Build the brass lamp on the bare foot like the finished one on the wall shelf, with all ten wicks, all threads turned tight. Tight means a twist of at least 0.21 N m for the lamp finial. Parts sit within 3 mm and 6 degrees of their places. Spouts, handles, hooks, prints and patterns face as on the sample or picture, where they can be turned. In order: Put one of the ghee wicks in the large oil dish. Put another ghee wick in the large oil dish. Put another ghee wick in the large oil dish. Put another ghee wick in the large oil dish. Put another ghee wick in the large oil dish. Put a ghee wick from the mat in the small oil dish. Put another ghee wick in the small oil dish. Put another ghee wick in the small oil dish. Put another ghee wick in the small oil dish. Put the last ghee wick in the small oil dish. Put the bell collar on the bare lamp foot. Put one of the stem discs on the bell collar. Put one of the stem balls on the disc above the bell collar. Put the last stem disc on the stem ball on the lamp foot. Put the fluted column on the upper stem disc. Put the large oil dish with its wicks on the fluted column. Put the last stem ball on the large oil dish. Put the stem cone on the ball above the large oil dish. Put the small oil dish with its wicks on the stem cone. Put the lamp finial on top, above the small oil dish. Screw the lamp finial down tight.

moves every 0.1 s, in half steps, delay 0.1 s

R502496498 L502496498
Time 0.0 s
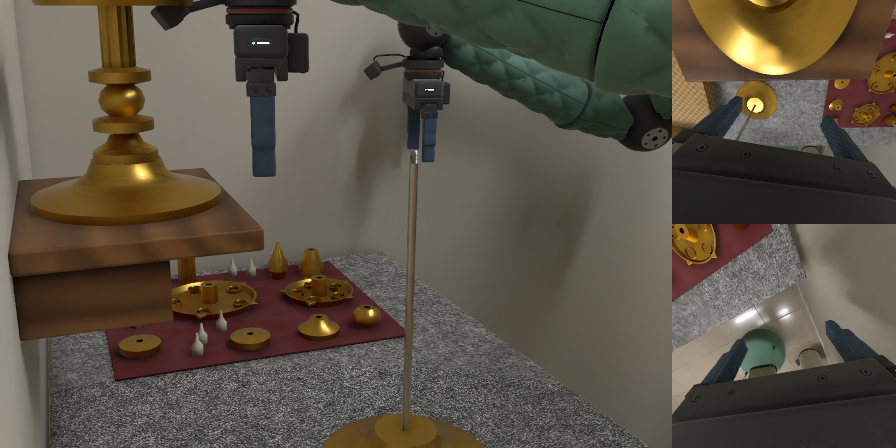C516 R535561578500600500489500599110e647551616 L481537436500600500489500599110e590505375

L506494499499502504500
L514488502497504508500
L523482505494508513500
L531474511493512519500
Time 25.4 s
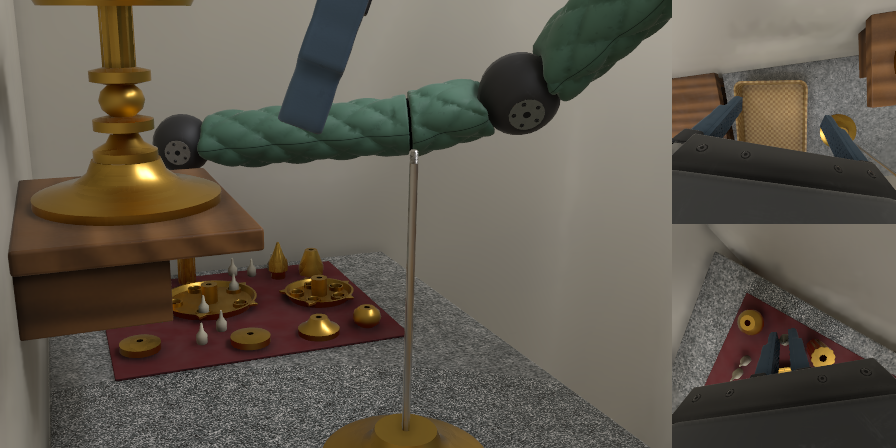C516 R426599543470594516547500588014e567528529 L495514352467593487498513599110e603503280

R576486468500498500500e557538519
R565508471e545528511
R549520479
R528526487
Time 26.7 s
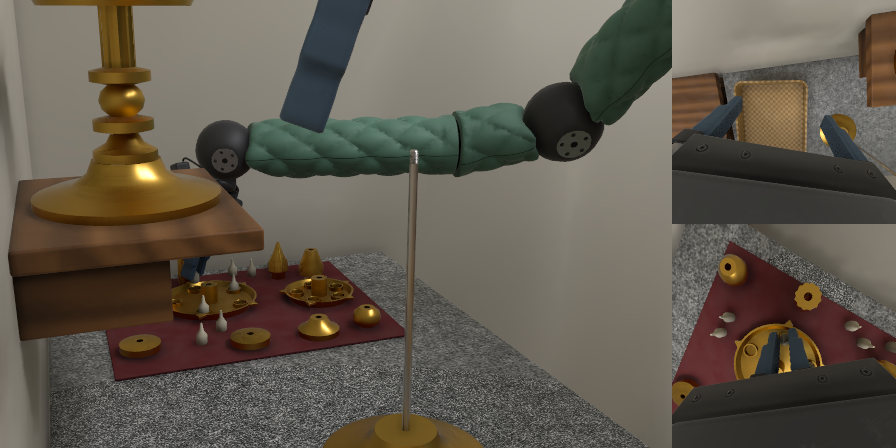C516 R441602536470594516546500589014e585539535 L495514352467593487498513599110e603503280

R504514499
R502508499
hold
R502498499
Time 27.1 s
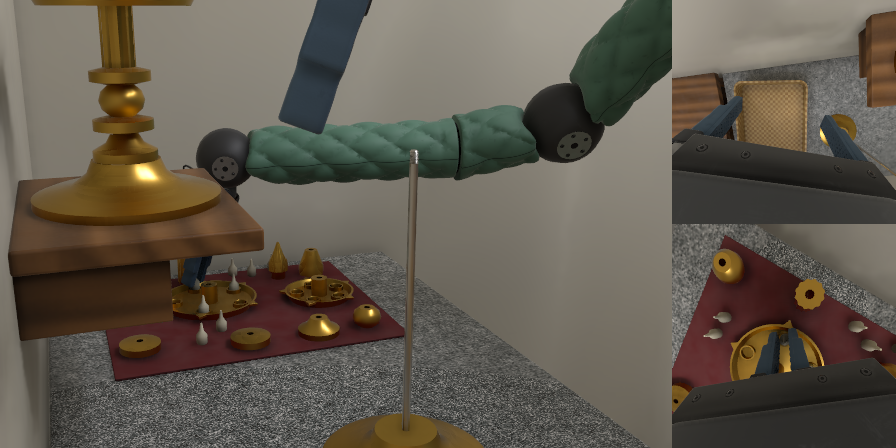C516 R441605536470594516546500589014e585540534 L495514352467593487498513599110e603503280

hold
hold
R502496499500500500507
hold
hold
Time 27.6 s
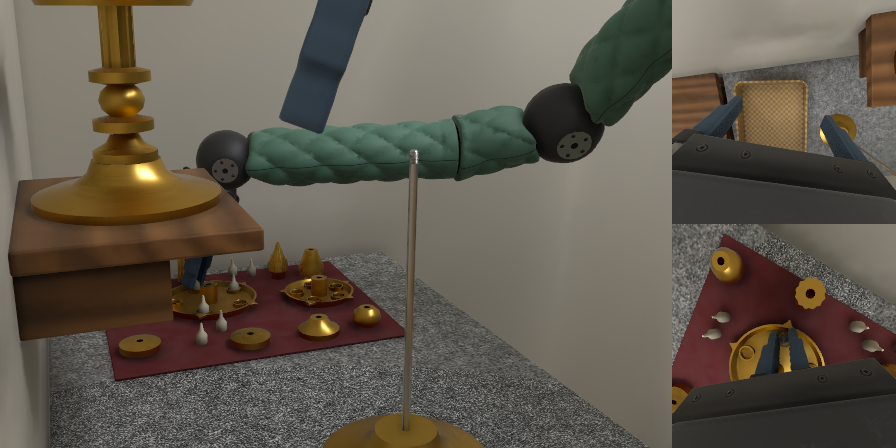C516 R441605536470594516546500589021e585540534 L495514352467593487498513599110e603503280

hold
R502486499
R500468498
R490454491
R468446480500498500500
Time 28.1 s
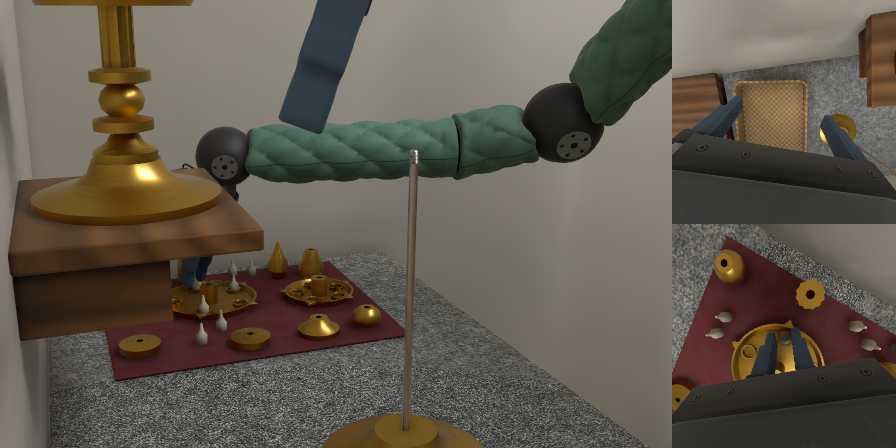C516 R441603536470594516546500589021e585539534 L495514352467593487498513599110e603503280

R449458466
R433482456500498500500
R433504454500498500500
R445508463
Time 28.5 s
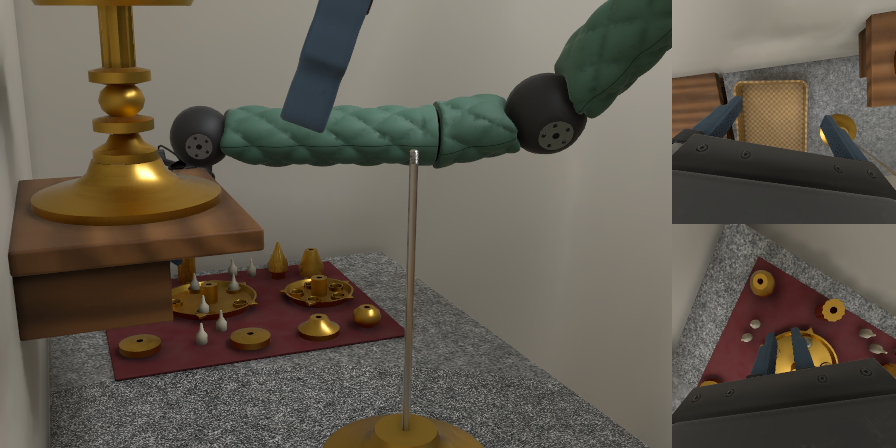C516 R431596530470594515545500589021e575535528 L495514352467593487498513599110e603503280

R461506474
R476502480
R488496491
R497494495
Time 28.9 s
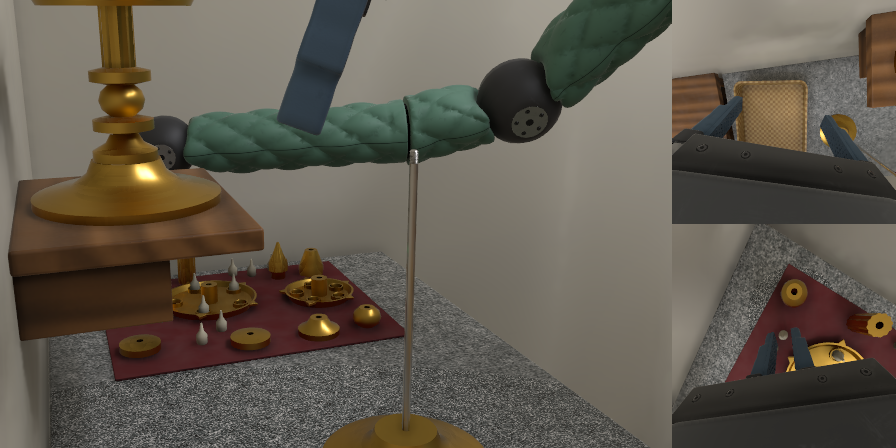C516 R422599524470594515544500590021e565529521 L495515352467593487498513599110e603503280

hold
R502498499
hold
R502496499
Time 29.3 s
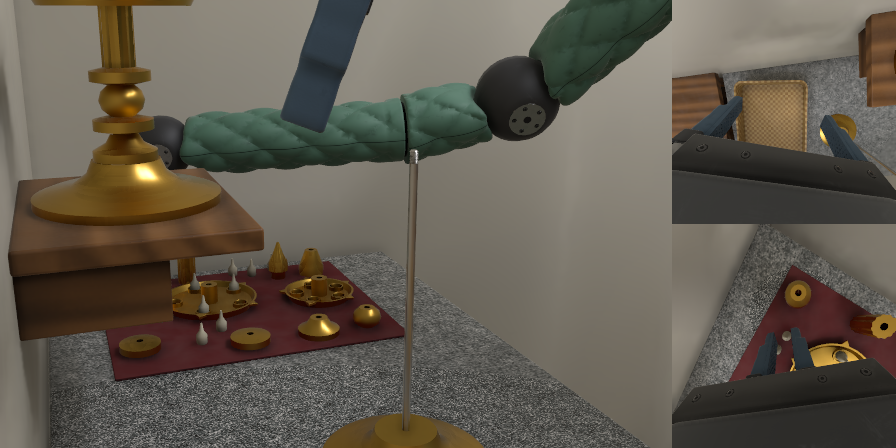C516 R421598523470594515544500590021e564529520 L495514352467593487498513599110e603503280

hold
hold
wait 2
R504496501
hold
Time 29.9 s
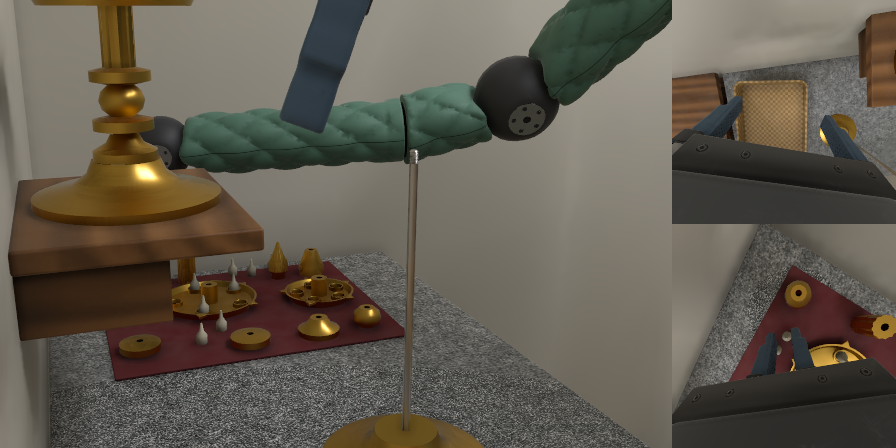C516 R421599523470594515544500590021e564529520 L495514352467593487498513599110e603503280

hold
hold
R504512499
R504530499500498500500
R506536500
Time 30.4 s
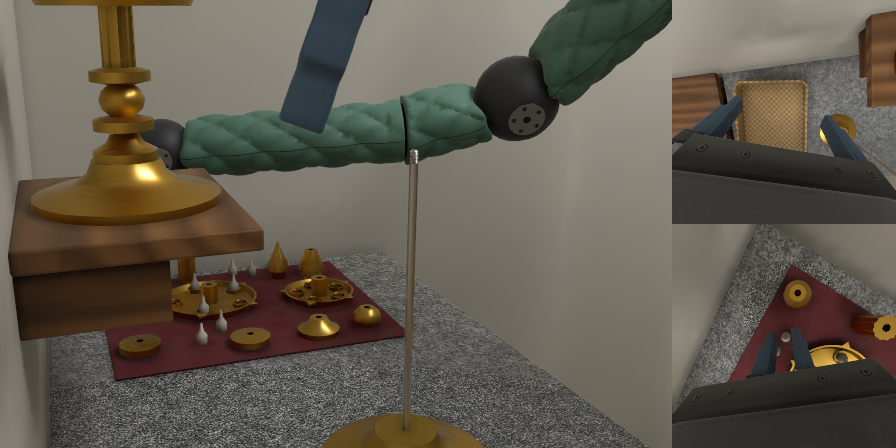C516 R421601524470594515544500590021e564529520 L495514352467593487498513599110e603503280

R504524499
R504512499
hold
hold
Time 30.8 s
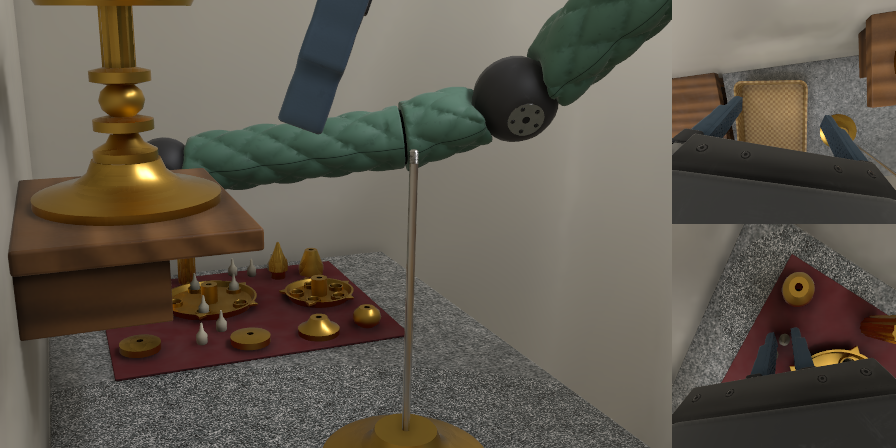C516 R421606523470594515544500590021e563529518 L495514352467593487498513599110e603503280

hold
R502496499501500502492
R502496499
R504496499500500500500
hold
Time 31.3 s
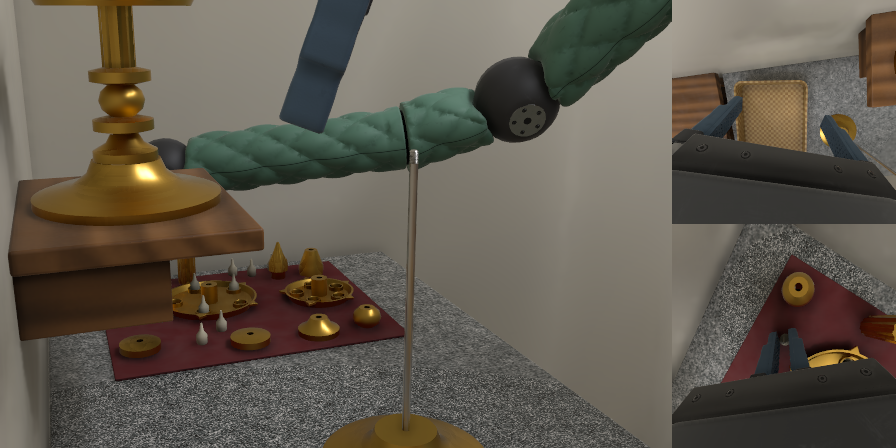C516 R421606524469594515543500590014e564529518 L495514352467593487498513599110e603503280

R504484499
R507464498
R526448496
R554444491
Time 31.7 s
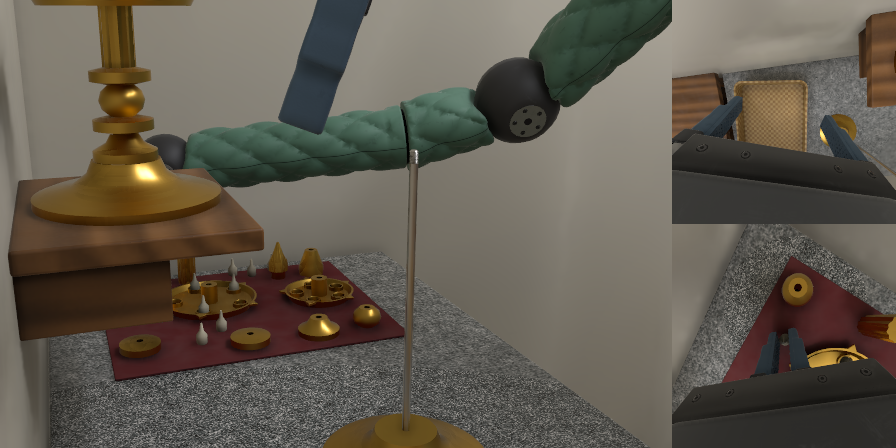C516 R422604523469594515543500590014e565529519 L495514352467593487498513599110e603503280

R571464489
R570494491
R551518492500502500500
R526526494
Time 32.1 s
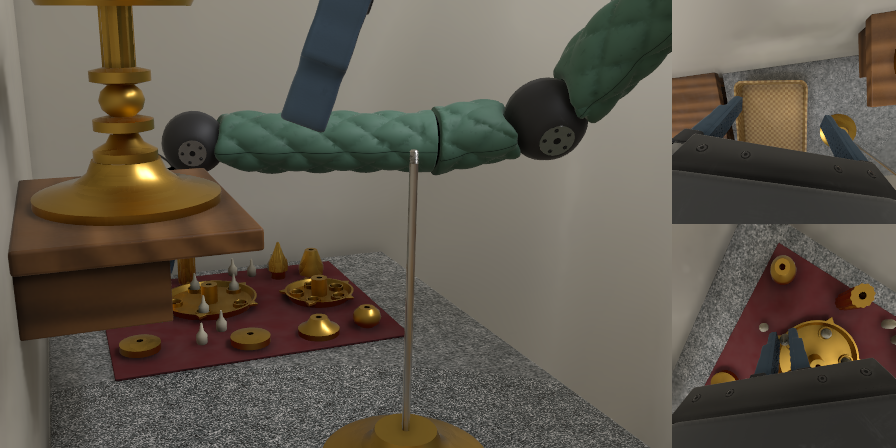C516 R434597522469594515544500590014e578538526 L495514352467593487498513599110e603503280

R509520496
hold
hold
hold
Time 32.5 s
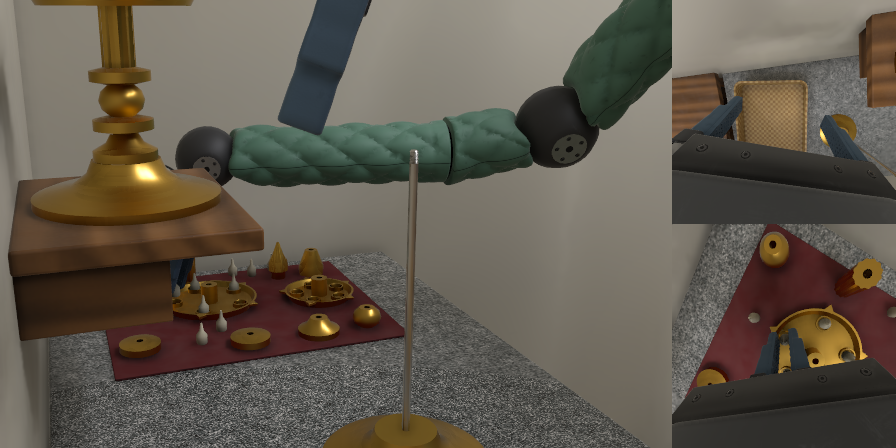C516 R437602521469594515544500590014e580540526 L495515352467594487498513599110e603503280

hold
hold
hold
hold
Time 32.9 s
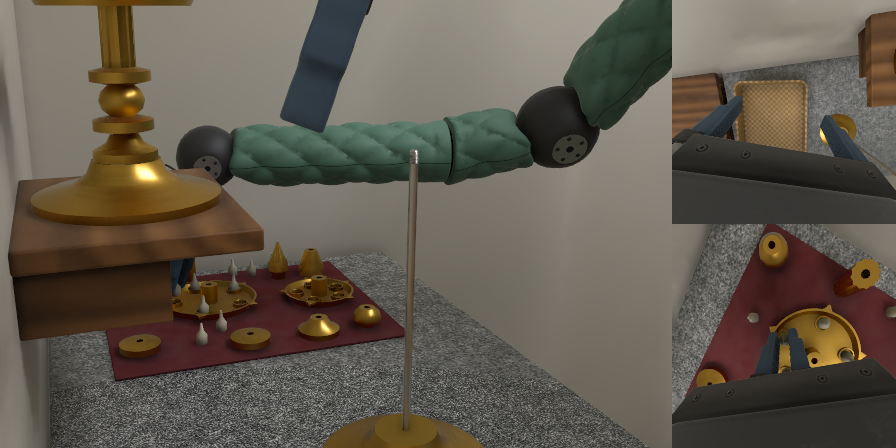C516 R437601521469594515544500590014e581540526 L495514352467593487498513599110e603503280

hold
R500496498
R500496498
hold
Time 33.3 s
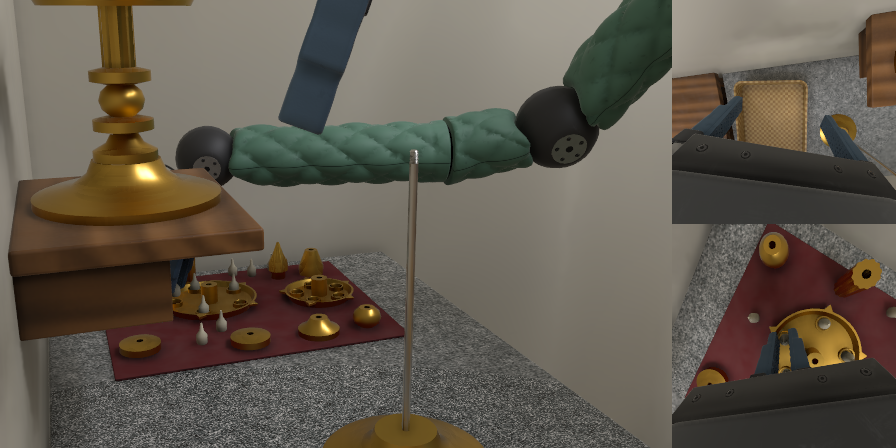C516 R437602521469594515544500590014e580540526 L495514352467593487498513599110e603503280

R502496499
hold
R502498499
R502504499
R502512499
R502512499
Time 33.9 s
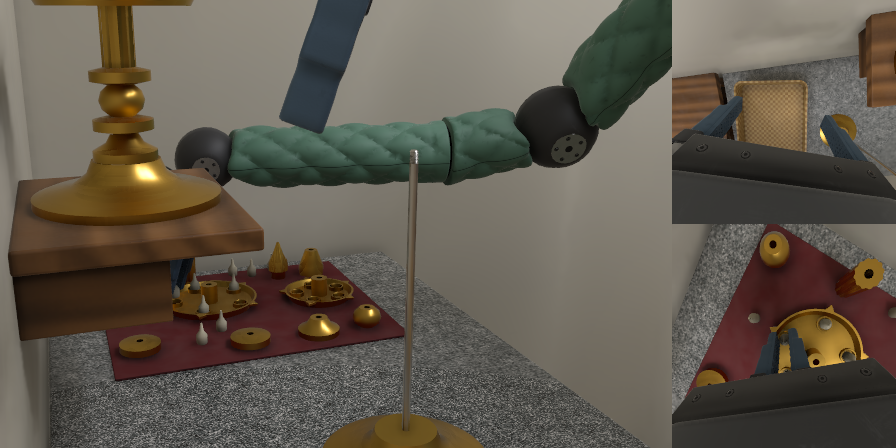C516 R437602521469594515544500590014e580540525 L495514352467593487498513599110e603503280

R502510499
hold
R504498499
hold
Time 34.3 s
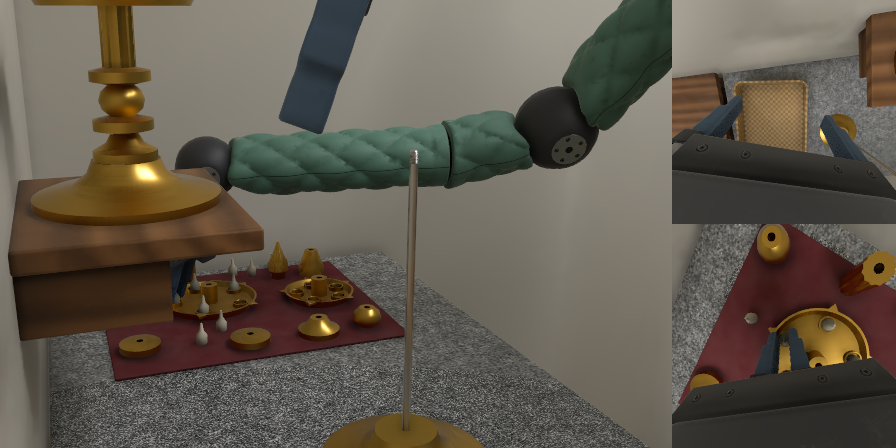C516 R436605521469594515544500590014e580540525 L495514352467593487498513599110e603503280

hold
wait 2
R502496499500500500507
hold
hold
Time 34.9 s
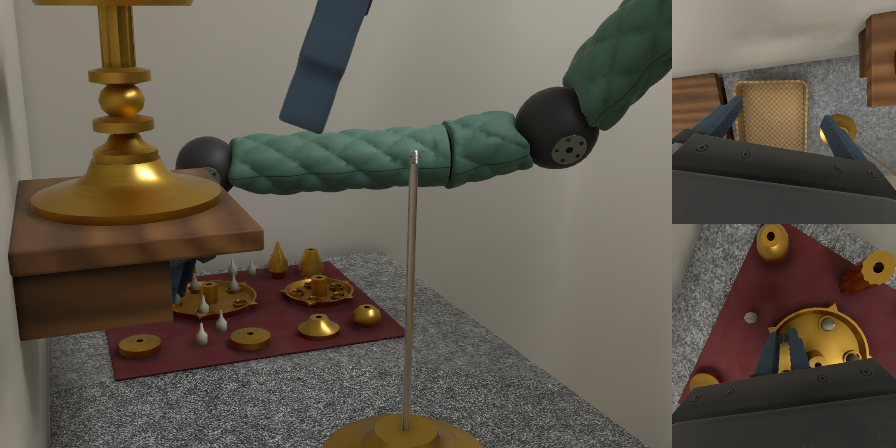C516 R437605521469594515544500590014e580540525 L495514352467593487498513599110e603503280

hold
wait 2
R500486498
R497468497
R481452493500498500500
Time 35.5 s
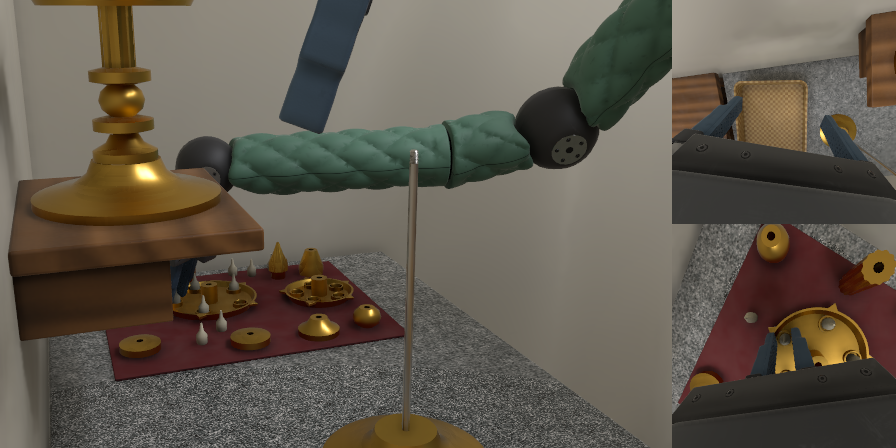C516 R437605521469594515544500590021e580540525 L495514352467593487498513599110e603503280

R461448484500496500500
R446458478
R444480476500496500500
R459500481
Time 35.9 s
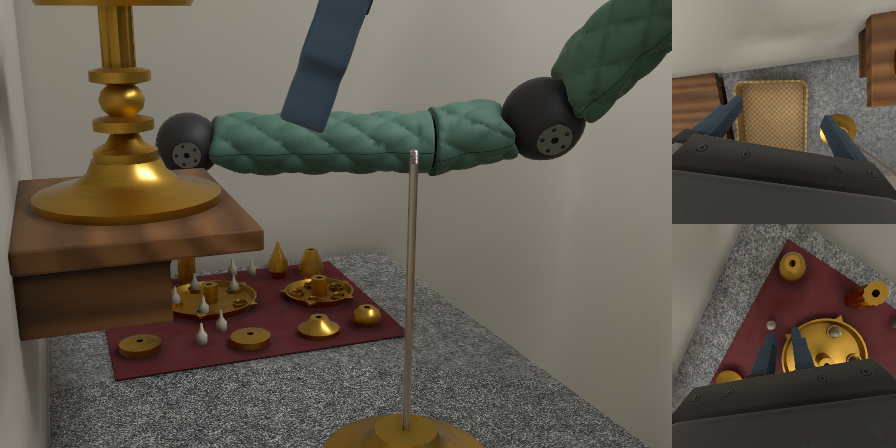C516 R429596518469594514543500590021e573535522 L495514352467593487498513599110e603503280

R480512491
R495510497
hold
R504496499
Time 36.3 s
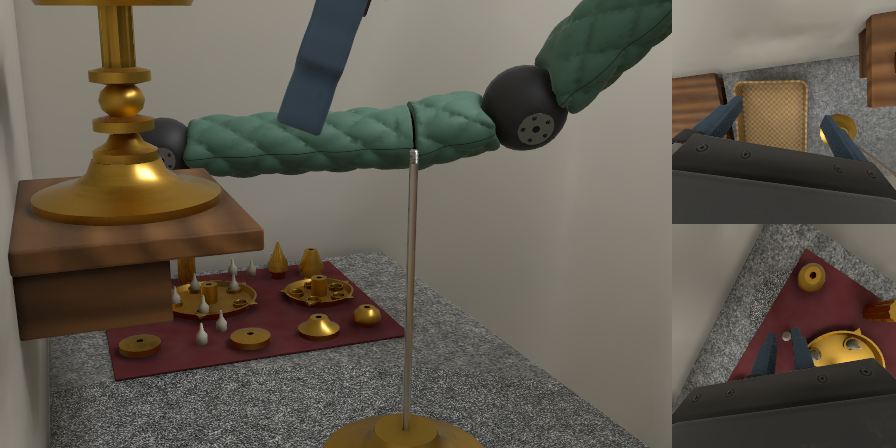C516 R423598516469594514541500591021e567532518 L495515352467593487498513599110e603503280

hold
hold
hold
R502514500
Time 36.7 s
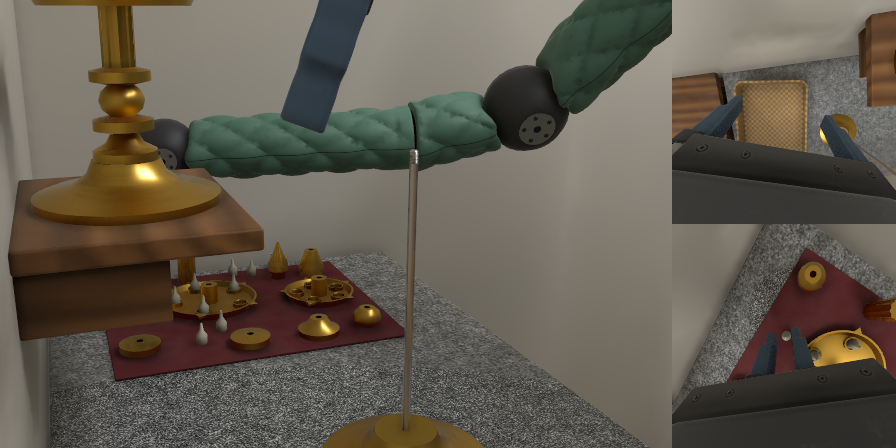C516 R423598516469594514541500591021e567532518 L495514352467593487498513599110e603503280

R502532500
R504536499
R502526499
R504510499
